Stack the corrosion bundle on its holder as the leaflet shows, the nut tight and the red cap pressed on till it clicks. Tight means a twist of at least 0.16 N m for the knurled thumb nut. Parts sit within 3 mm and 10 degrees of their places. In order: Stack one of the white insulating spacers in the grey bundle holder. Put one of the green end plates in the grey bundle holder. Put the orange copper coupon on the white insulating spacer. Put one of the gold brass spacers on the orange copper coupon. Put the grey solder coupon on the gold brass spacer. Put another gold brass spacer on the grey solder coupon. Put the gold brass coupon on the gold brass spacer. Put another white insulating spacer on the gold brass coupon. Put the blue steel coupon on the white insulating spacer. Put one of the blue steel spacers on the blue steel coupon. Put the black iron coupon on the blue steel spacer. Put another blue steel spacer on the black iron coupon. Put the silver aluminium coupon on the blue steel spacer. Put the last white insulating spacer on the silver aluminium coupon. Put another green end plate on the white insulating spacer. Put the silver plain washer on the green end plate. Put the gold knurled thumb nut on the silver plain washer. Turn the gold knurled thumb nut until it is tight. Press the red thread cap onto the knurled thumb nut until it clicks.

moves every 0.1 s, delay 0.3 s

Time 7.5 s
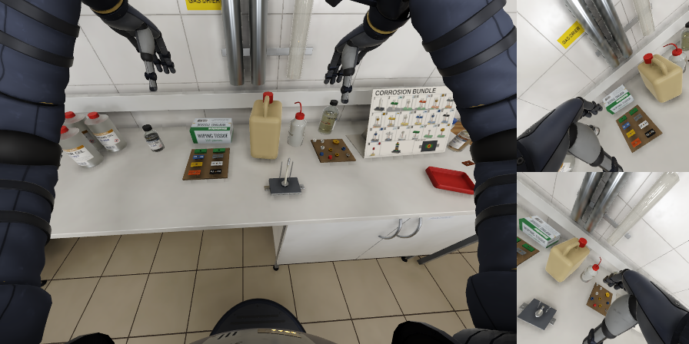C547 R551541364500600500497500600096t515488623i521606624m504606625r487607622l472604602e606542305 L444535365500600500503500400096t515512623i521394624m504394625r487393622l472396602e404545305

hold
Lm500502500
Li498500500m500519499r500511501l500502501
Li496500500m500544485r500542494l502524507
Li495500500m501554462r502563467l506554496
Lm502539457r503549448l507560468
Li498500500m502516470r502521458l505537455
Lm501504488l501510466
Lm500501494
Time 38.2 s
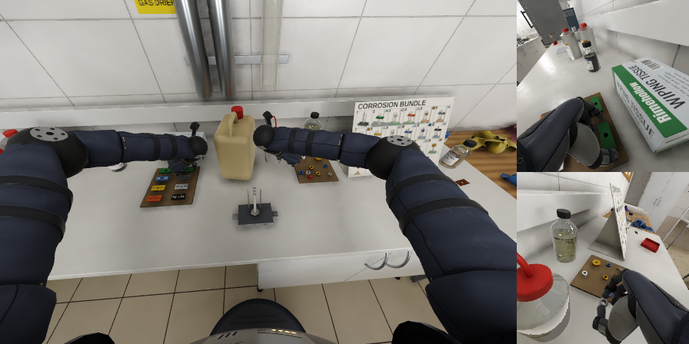C547 R532618382497593537600500508005t519532606i518560608m506544565r490542558l478541553e573560319 L424631383497592539600500508040t515491625i515415625m506456574r490460566l479461560e410549309

L500495499
L500490498
Rt499501500i501495498 L501486495
L501486491
L500490490
L500495491
hold
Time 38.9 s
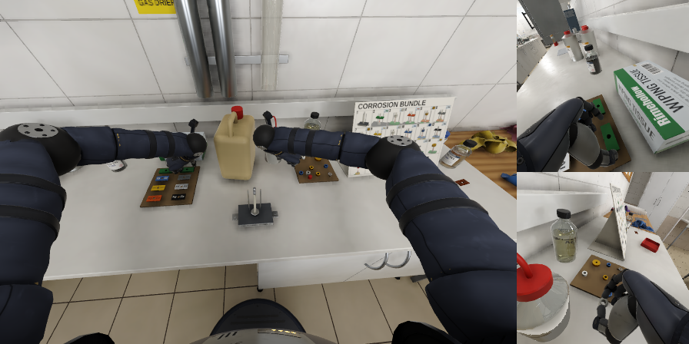C547 R532618382497593537600500508005t518532606i519560608m506544565r490542558l478541553e573560319 L424626381497592539600500508040t515491625i515416625m506456574r490460566l479461560e409547308

hold
L500500500
hold
hold
hold
hold
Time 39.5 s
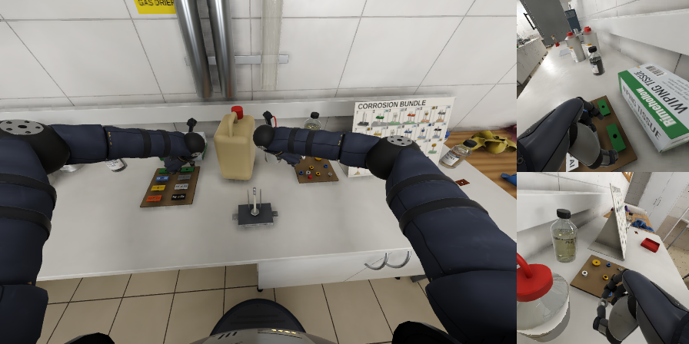C547 R532618382497593537600500508005t518532607i519560608m506544565r490542558l478541553e573560319 L424624378497592539600500508040t515491625i515416625m506456574r490460566l479461560e407544307

L500503504
L499506508
L499508509
L500509508
L500509505500500501500
L499508502
L500506501
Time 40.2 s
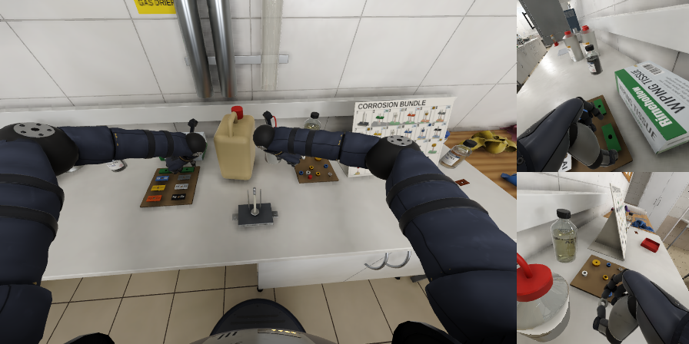C547 R532618382497593537600500508005t518532607i519560608m506544565r490542558l478541553e573560319 L424627382497592539600500508040t515491625i515416625m506456574r490460566l479461560e408546308

L500504500
L500502500
hold
hold
Lt500496500i500504500
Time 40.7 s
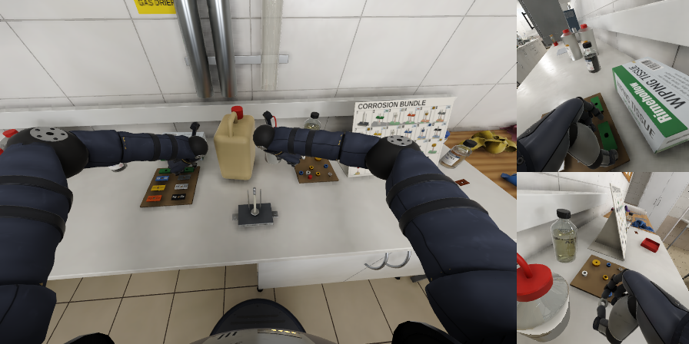C547 R532618382497593537600500508005t518532607i519560608m506544565r490542558l478541553e573560319 L423631383496592539600501508040t515491625i515416625m506456574r490460566l479461560e410549309

Lt500495500i500505500
Rt500502498i500496498 Li500505500
Lt500497500i500505500
Lt500497500i500505500
Lt500497500i500505500
Lt500496500i500505500
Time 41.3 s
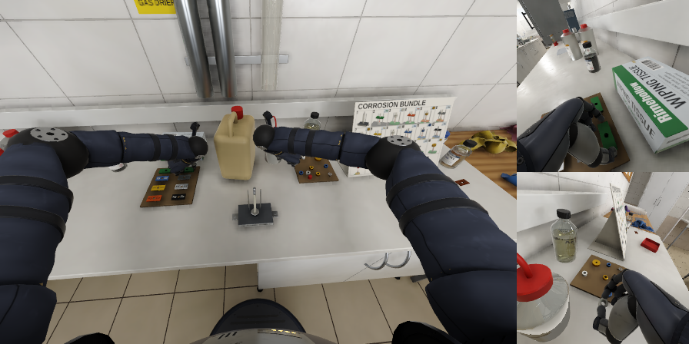C547 R532618382497593537600500508005t518532606i518560608m506544565r490542558l478541553e573560319 L423631383496592539600501508033t515486625i515421625m506456574r490460566l479461560e410549309

Lt500496500i500505500
Lt500495500i500505500
Lt500495500i500505500
Lt500495500i500505500
Lt500495500i500505500
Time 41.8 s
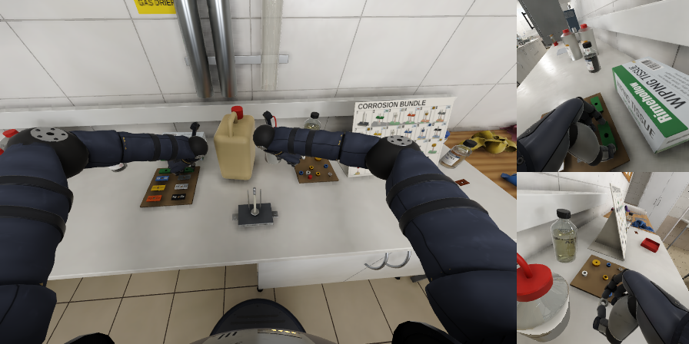C547 R532618382497593537600500508005t518532606i518560608m506544565r490542558l478541553e573560319 L423631383496592539600501508023t515481625i515429625m506456574r490460566l479461560e410549309

Lt500495500i500505500
Lt500495500i500505500
Lt500494500i500505500
Lt500495500i500505500
Lt500494500i501505500
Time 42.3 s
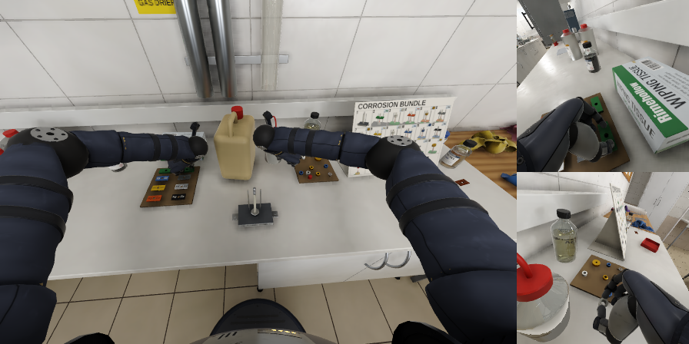C547 R532618382497593537600500508005t518532606i518560608m506544565r490542558l478541553e573560319 L423631383496592539600501508012t515473625i516436626m506456574r490460566l479461560e410549309

Lt500494500i501506500
Lt500494500i501506500
Lt500494500i501506500
Lt500494499i500504499
Lt500498499i500503499
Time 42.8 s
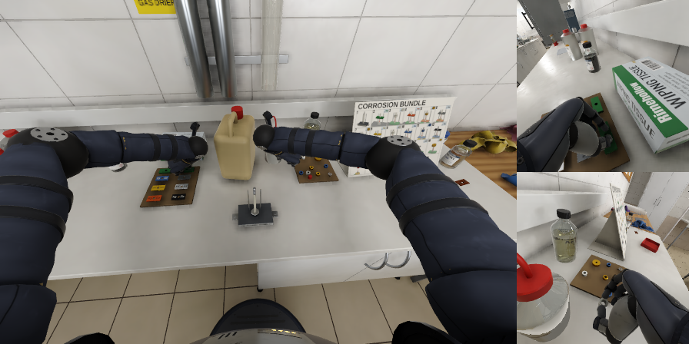C547 R532618382497593537600500508005t518532606i518560608m506544565r490542558l478541553e573560319 L423631383496592539600501508000t515465625i516444626m506456574r490460566l479461560e410549309

Lt500493498i501507498m500500498r500499498l500500499
Lt500494498i500503499l500500498
Lt500492498i500503499m500500497r500500497
Lt501491498i501506498m500500497r500500498l501500498
Lt500498500i500501500m500500499
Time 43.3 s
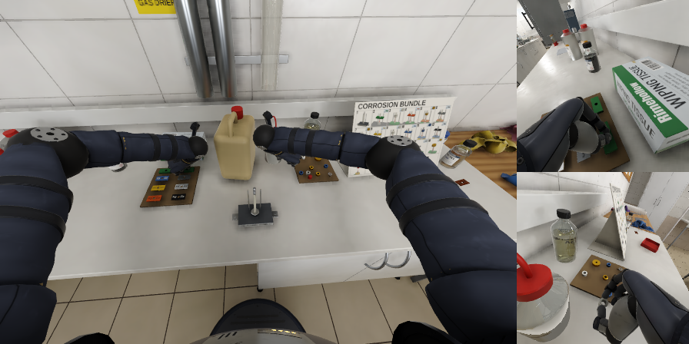C547 R532618382497593537600500508005t518532606i518560608m506544565r490542558l478541553e573560319 L423631383496592539600501508000t515461625i517450625m506456573r490460565l479461559e410549309

Lt500515501i499484502m500500501r500500501l500500501
Lt500528500i498470500m500500503r500500502
Lt500528499m500500503l500500502
Li499479498r500500502
Li500490498
Li500496499
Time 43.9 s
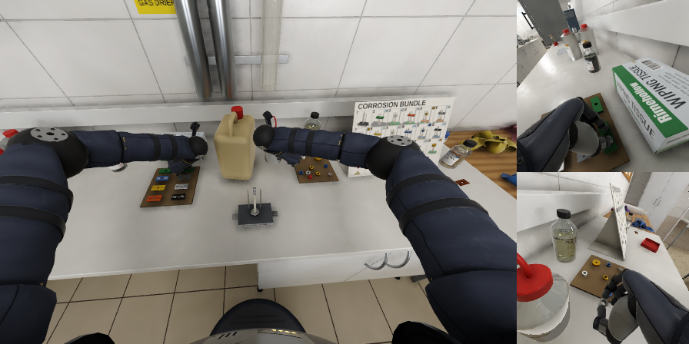C547 R532618382497593537600500508005t518532606i518560608m506544565r490542558l478541553e573560319 L423631383496592539600501508021t515479626i515430628m506456573r490460565l479461558e410549309

hold
hold
hold
hold
L500495500
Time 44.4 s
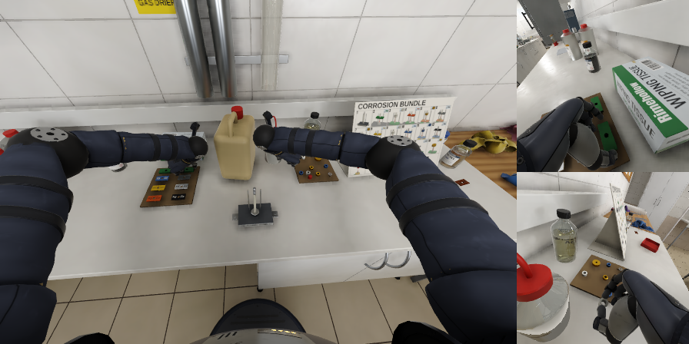C547 R532618382497593537600500508005t518532606i518560608m506544565r490542558l478541553e573560319 L423631383496592539600501508040t514491624i515415625m506456574r490460566l479461559e410549309

L500490499
L501487494
L501486490
L500490490
L500495492
L501498495
hold
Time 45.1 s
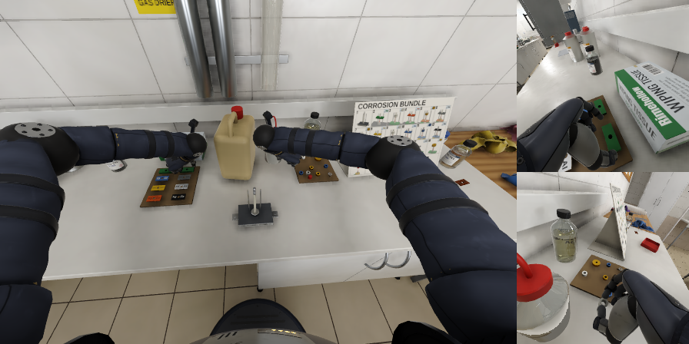C547 R532618382497593537600500508005t518532606i518560608m506544565r490542558l478541553e573560319 L424626381496592539600501508040t514491624i515415625m506456574r490460566l479461559e408546308

hold
hold
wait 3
L499503504
L499506509
L500508510
